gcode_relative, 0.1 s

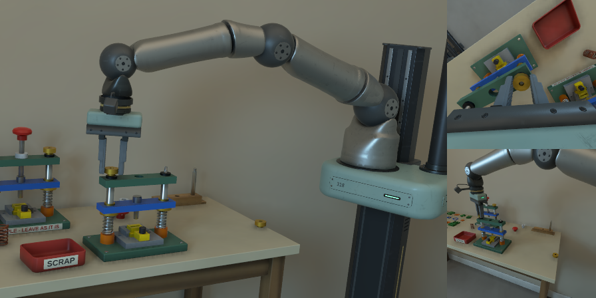R 690 -296 983, 1 0 -100, 69 -72 0, 28. Base. Camera 1640 654 1304, -80 -56 -19, -59 80 9

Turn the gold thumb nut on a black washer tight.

G91 G1 X0.0 Y0.0 Z0.0 A0.0 B0.0 C7.7 S39.2
